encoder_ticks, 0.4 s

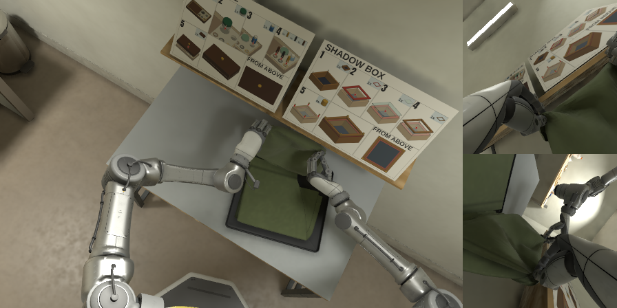R joints 36 69 -59 115 120 16 -135, 687 -252 1071, 99 5 -13, -4 100 4, 0, tips 18 49 132, 18 62 136, 5 57 134, -11 54 131. L joints 63 29 -95 83 -43 -64 126, 741 -45 1074, 81 -24 -54, -52 16 -84, 0, tips 18 -49 132, 25 -62 136, 6 -60 135, -11 -55 131. Torso joints 871. Base. Camera 166 48 2322, 34 0 -94, 21 -97 8
2463,2833,1372,3351,3408,2233,515,0,18,49,132,18,62,136,5,57,134,-11,54,131,2760,2381,971,2994,1558,1322,3478,0,18,-49,132,25,-62,136,6,-60,135,-11,-55,131,871,0,0,2048

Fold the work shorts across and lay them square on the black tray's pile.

2468,2832,1366,3363,3410,2258,487,0,21,74,119,21,40,128,6,51,131,-11,55,131,2765,2393,974,3006,1556,1321,3477,0,20,-74,119,22,-42,127,6,-52,131,-11,-55,131,872,0,0,2048
